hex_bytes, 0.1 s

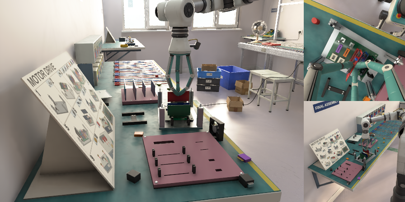R 97 258 862, 0 100 -1, 0 -1 -100, 0, tips 0 -10 198, 5 3 197, -3 3 199. Base. Camera 361, 0 32 95, 100 1 0

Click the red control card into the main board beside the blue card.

8007FF834800800800BEF800800800800800800800800800800800800
